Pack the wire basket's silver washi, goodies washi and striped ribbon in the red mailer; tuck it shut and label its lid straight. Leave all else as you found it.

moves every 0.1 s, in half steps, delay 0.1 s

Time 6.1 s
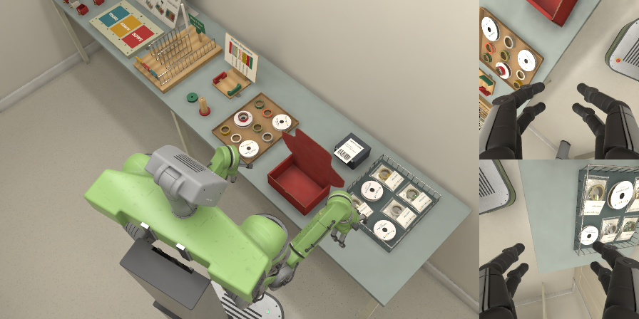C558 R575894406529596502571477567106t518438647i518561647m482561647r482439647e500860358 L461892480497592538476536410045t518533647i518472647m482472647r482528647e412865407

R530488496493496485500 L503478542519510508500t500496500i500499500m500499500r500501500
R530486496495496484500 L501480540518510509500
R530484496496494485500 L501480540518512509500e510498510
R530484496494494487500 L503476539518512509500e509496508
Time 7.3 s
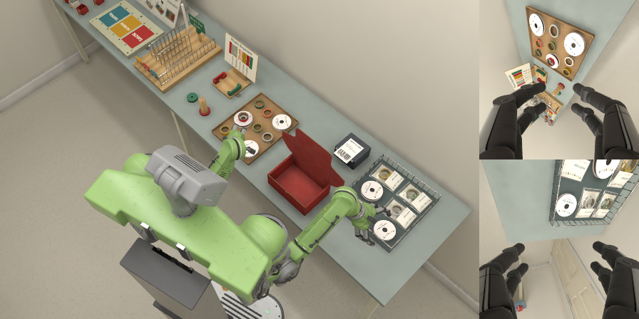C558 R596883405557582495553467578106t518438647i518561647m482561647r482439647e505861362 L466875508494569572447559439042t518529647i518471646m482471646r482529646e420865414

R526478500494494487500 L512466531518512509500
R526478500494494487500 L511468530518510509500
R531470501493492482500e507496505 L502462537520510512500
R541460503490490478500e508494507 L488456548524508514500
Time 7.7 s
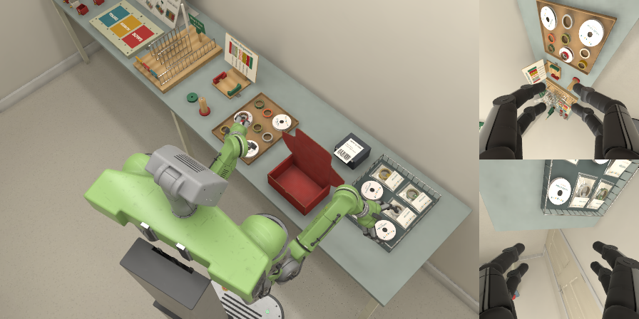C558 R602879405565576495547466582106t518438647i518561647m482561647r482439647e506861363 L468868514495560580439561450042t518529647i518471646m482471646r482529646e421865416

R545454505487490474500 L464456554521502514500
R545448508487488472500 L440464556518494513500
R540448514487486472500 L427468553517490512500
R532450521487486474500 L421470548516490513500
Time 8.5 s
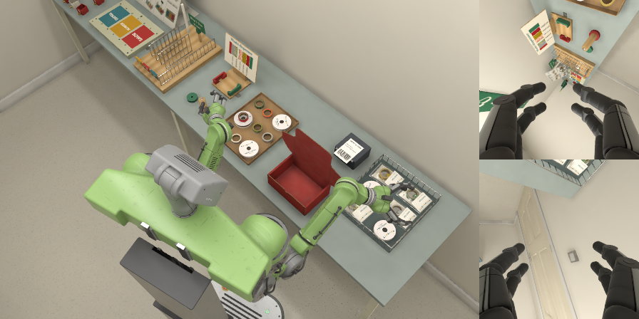C558 R617857416590545501513471595106t518438647i518561647m482561647r482439647e509860367 L439851538477535591429557460042t518529647i518471646m482471646r482529646e419866421

R488460556490476478500 L414468531513488516500
R484460557490478478500 L413468526512488518500
R482460558490478478500 L411470523511488517500
R480460558490476478500 L408468520511488517500
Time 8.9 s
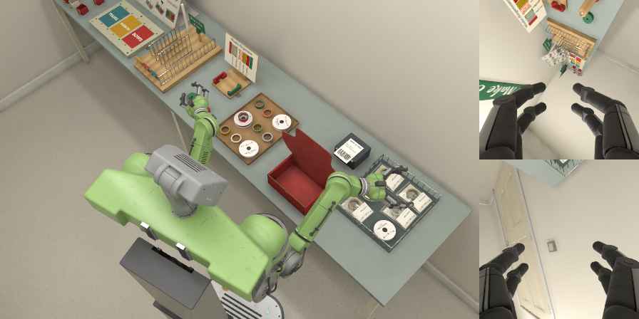C558 R615848429594530514493479598106t518438647i518561647m482561647r482439647e508861369 L419844545466523591425552459042t518529647i518471646m482471646r482529646e417866424

R475458558492476478500 L409468514509490518500
R471460559492476478500 L409468511508490519500e485494504
R468462559492476478500 L408468507508488519500
R464462560492476478500 L408468504506488521500
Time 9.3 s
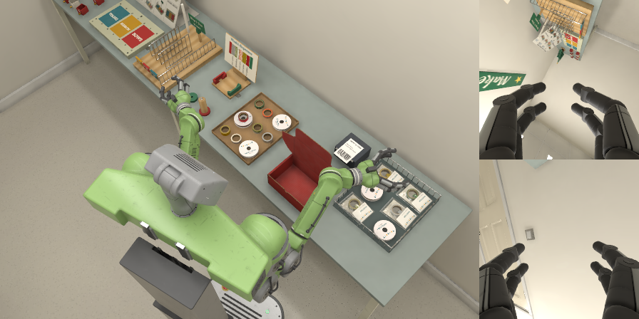C558 R609839443594515529472489595106t518438647i518561647m482561647r482439647e506861369 L399837548456512589422543455042t518529647i518471646m482471646r482529646e414865425

R461462560492478478500 L408470500506488521500
R456462561492476478500 L407470496506488521500
R454466560492476478500 L408470491503488520500
R451468557492476478500 L409468489502488522500
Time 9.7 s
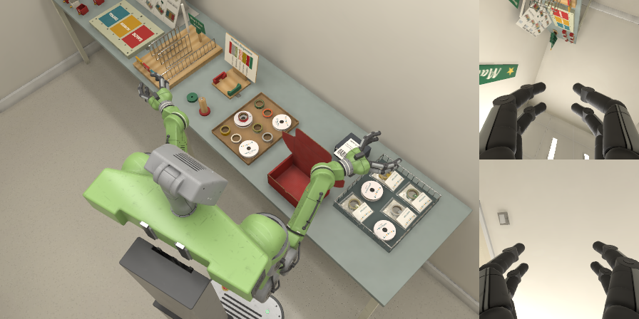C558 R599831458590502544456500590106t518438647i518561647m482561647r482439647e505862371 L378831548448502585420533450042t518529647i518471646m482471646r482529646e410865426

R447468555492476478500 L407468483503488523500
R443468554494476479500 L408472479502488522500
R440470550495476478500 L410472475500488523500
R439472549495476478500 L411472472499488524500
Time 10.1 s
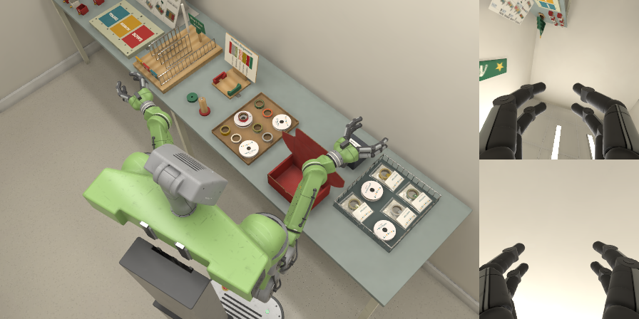C558 R587824471580491559442513580106t518438647i518561647m482561647r482439647e504862372 L358824544441491580420519443042t518529647i518471646m482471646r482529646e406865426

R436474549494476479500 L410474467498488522500
R434476545497476480500 L412474463498488522500
R434478543497478480500 L413476459495488522500
R435480540497478480500 L415476455495488522500
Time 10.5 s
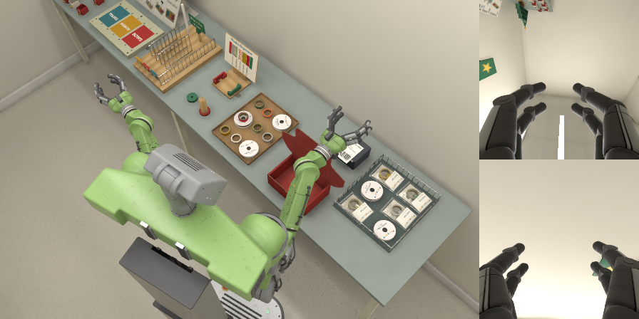C558 R574819481568483571433524570106t518438647i518561647m482561647r482439647e503862372 L341819538437484576422505437042t518529647i518471646m482471646r482529646e403865425

R439482533496480483500 L425478458495488519500
R450486524497484487500 L440484464495490517500
R467490514498488491500 L463490473496494511500
L486494486
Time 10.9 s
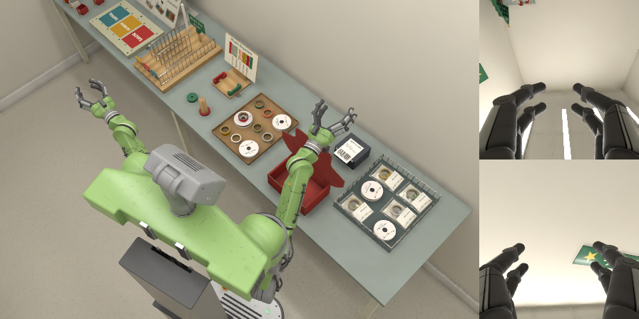C558 R561815488556478580428535560106t518438647i518561647m482561647r482439647e501861372 L325816530434478572427492432042t518529647i518471646m482471646r482529646e400864424

hold
R503500497
hold
hold
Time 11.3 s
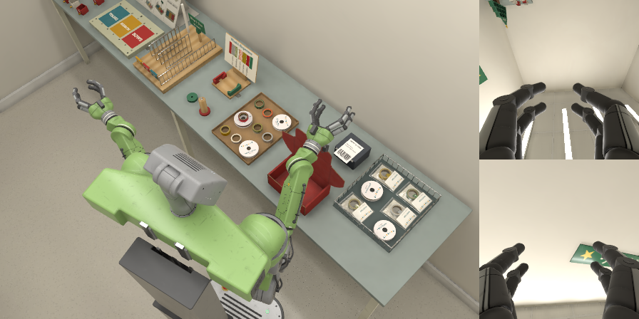C558 R560815489555478581427535559106t518438647i518561647m482561647r482439647e501860372 L325815529434478572428491431042t518529647i518471646m482471646r482529646e399864424

R499498496
R499498493 L501496494
hold
L501496494
R502498496
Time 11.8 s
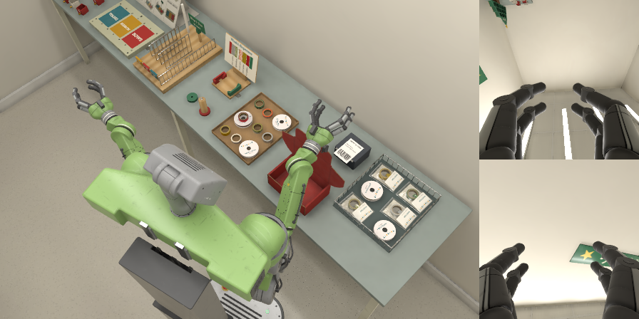C558 R560815488555478581427535559106t518438647i518561647m482561647r482439647e501860372 L324815529434478572428491431042t518529647i518471646m482471646r482529646e399863424

hold
hold
L503494497500500503500
L504484499501500507500
L508472501503502513500
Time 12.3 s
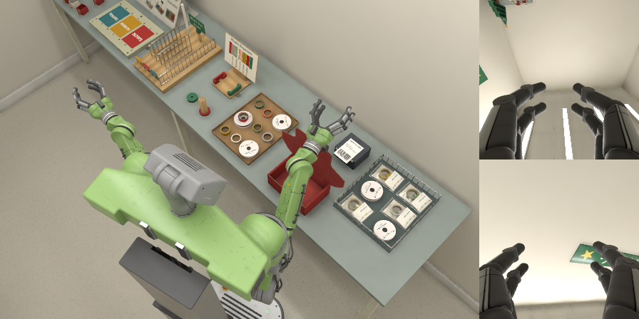C558 R560815488555478581427535559106t518438647i518561647m482561647r482439647e501860372 L325814529435476572428490431042t518529647i518471646m482471646r482529646e399863424

L514460502505504519500
L521448504506504526500
L529440507506506533500
L538432508509508539500
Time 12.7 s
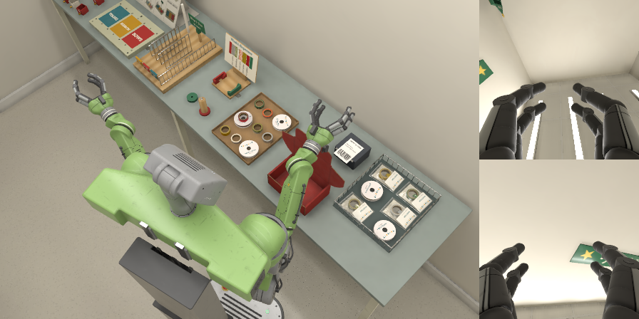C558 R560815488555478581427535559106t518438647i518561647m482561647r482439647e501860372 L330803531443462573429478433042t518529647i518471646m482471646r482529646e398863426

L549424507509508544500
L562422507509508549500
L575424507508510555500
L588428504509514559500e495476509
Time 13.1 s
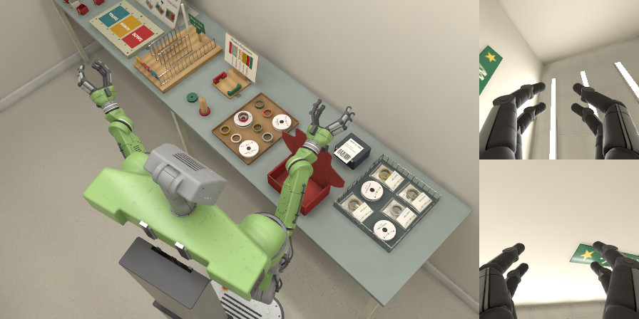C558 R560815489555478581427535559106t518438647i518561647m482561647r482439647e501860372 L343786534466440573437458435042t518529647i518471646m482471646r482529646e398857427

L599436502507516563500e490488516
Re500502500 L611448503507516566500e490484516
Re501502502 L618462500508516571500e493476513
L621480498506518572500
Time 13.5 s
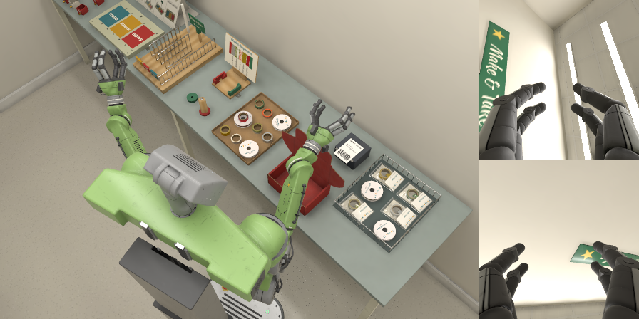C558 R560815488555478581427535559106t518438647i518561647m482561647r482439647e501861372 L368774535507429570457435438042t518529647i518471646m482471646r482529646e396854430

L623498493505518576500
L621514488506516580500
L614530483508512586500
L605542480511508591500
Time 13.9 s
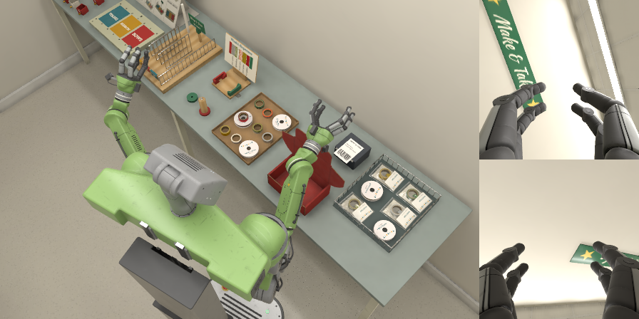C558 R560815488555478581427535559106t518438647i518561647m482561647r482439647e501861372 L395778533553444564494422437042t518529647i518471646m482471646r482529646e394851434

L587558481514506591500
L571570479513508590500
L552578479512510585500
L532580476511510581500
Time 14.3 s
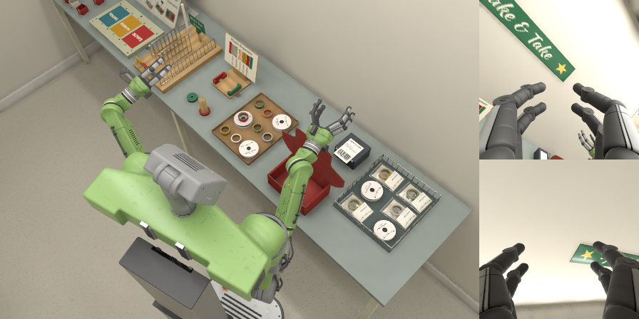C558 R560815488555478581427535559106t518438647i518561647m482561647r482439647e501861372 L411791529578477558533437430042t518529647i518471646m482471646r482529646e392850437

L515582477510510579500
L501578479508512573500
L489572480507512566500
L481564482506510559500
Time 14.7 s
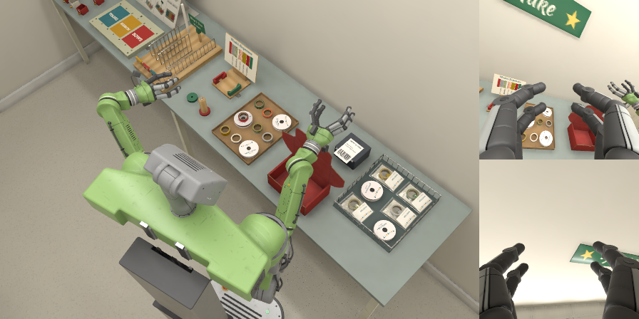C558 R560815488555478581427535559106t518438647i518561647m482561647r482439647e501861372 L413812525583524551556472422042t518529647i518471646m482471646r482529646e390846441

L476554483503510552500
R502498496 L473544483502510544500
L475534484502508537500
L479526486501506530500
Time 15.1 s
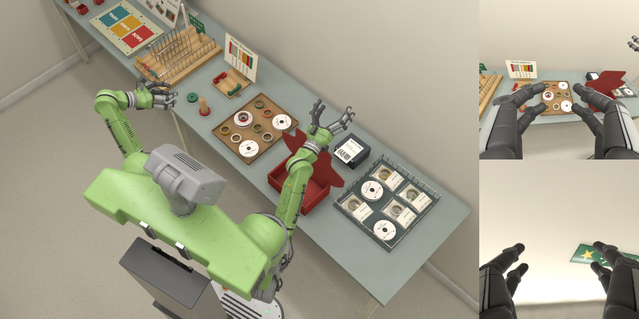C558 R560815488555478581427535559106t518438647i518561647m482561647r482439647e501861372 L407824522574549547556494418042t518529647i518471646m482471646r482529646e389843442

L484518490500504523500
L491510492498504514500
L496502495
hold
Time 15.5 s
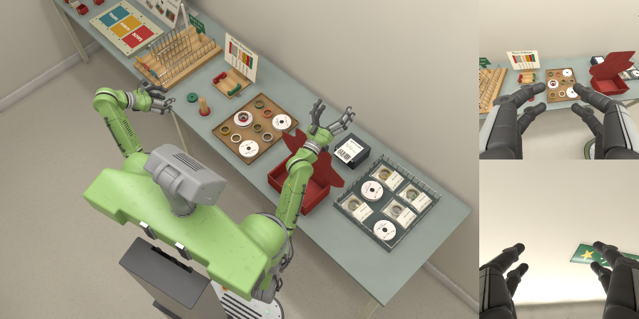C558 R560815488555478581427535559106t518438647i518561647m482561647r482439647e501861372 L404827521569557544554500416042t518529647i518471646m482471646r482529646e389841442

hold
L502498496
R499496496500500497500
R499484493502500493500
R497468490505502483500
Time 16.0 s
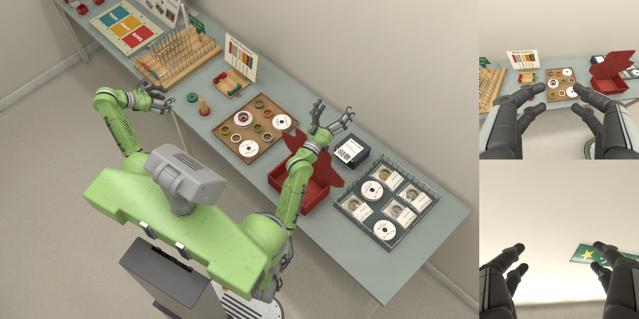C558 R560815488555477581428536559106t518438647i518561647m482561647r482439647e501861372 L404827521569557544554500416042t518529647i518471646m482471646r482529646e389841442

R492450486506504472500e503498503
R480434485507502461500e501494502
R468422482508502450500
R454418481509502441500
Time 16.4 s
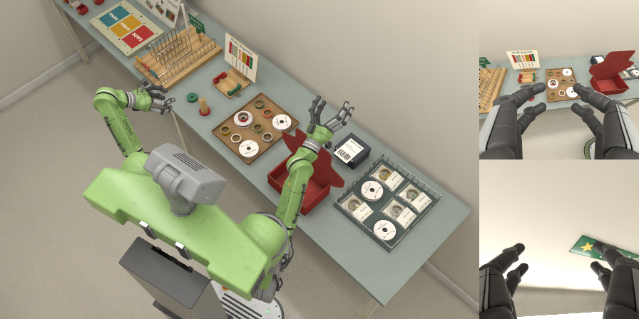C558 R557802486548461578439550562106t518438647i518561647m482561647r482439647e501861372 L404827521569557544554499416042t518529647i518471646m482471646r482529646e389841442

R436418485506500434500
R419430488498496424500e501480494
R404448495493494418500
R391476505484494410500
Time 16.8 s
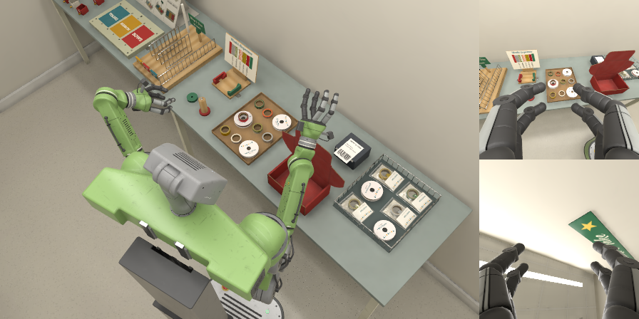C558 R541785484522441578471572563106t518438647i518561647m482561647r482439647e502858372 L404827521569557544554500416042t518529647i518471646m482471646r482529646e389841442

R394506511477494411500
R404540518468494413500
R419566521460498412500e504488502
R443586518451504411500e503486503 Le500504503
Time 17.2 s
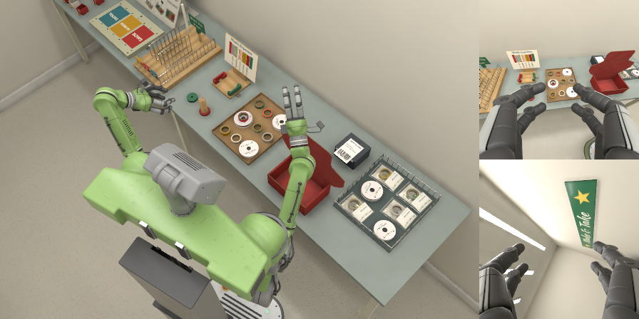C558 R517790488483457589524585546106t518438647i518561647m482561647r482439647e502855371 L404827521569557544554500416042t518529647i518471646m482471646r482529646e389841442

R472598513445510413500
R507604499441518417500e501478504
R543598483440524425500
R572584468443530435500
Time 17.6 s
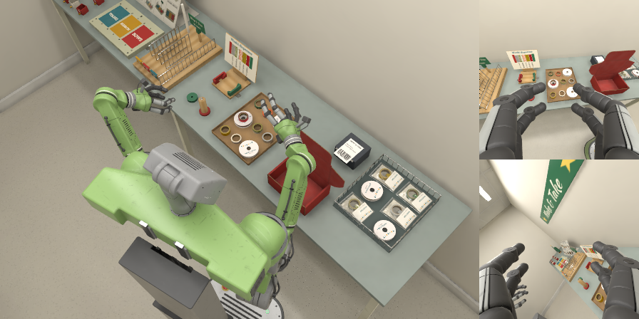C558 R513813490481509598577564509106t518438647i518561647m482561647r482439647e501851371 L404827521569557544554500416042t518529647i518471646m482471646r482529646e389842442

R589568454445534444500
R595548442451536452500
R589530436457536460500
R578518435465534469500e499490506
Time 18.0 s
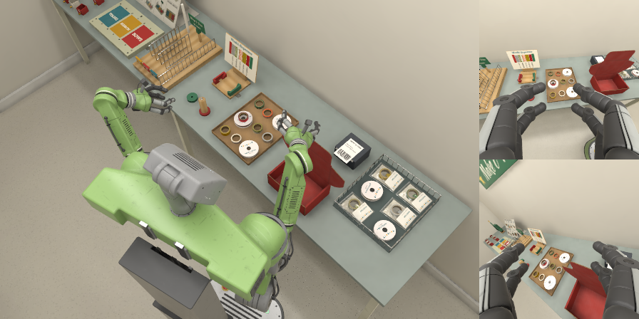C558 R534827480517546587592524469106t518438647i518561647m482561647r482439647e501847370 L404827521569557544554500416042t518529647i518471646m482471646r482529646e389842442

R563506441473530476500
R546500452479524483500
R529498469487514490500
R512498486493506495500
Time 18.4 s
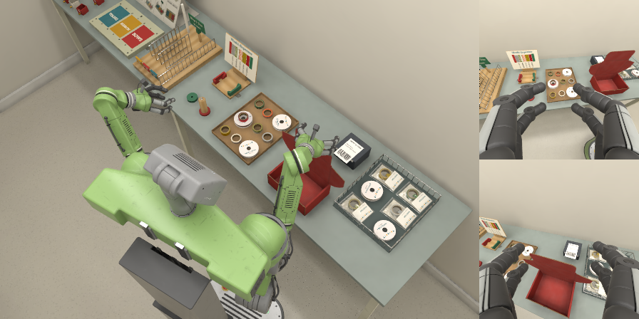C558 R547829468541557571586502449106t518438647i518561647m482561647r482439647e501846371 L404827521569557544554500416042t518529647i518471646m482471646r482529646e389842442

hold
R500500497
hold
hold
B502496495
